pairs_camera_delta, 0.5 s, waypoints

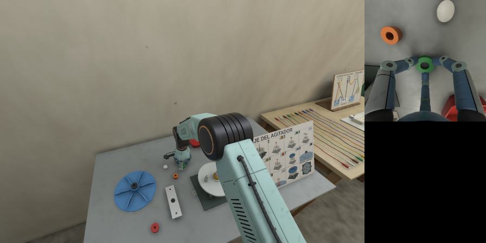R -2 250 833, 0 79 62, 9 -61 78, 33, tips 0 -25 146, 20 13 146, -21 13 146. Base. Camera 721, 0 -79 -61

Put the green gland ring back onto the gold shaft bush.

position x=+0 y=-9 z=-6 rotation rx=+0.3 ry=+0.2 rz=+0.0 grip=-14 thumb thumb_x=+0 thumb_y=+23 thumb_z=-11 index index_x=-27 index_y=-17 index_z=-17 middle middle_x=+27 middle_y=-16 middle_z=-16 | base forward=+0 left=+0 turn_left=+0.0
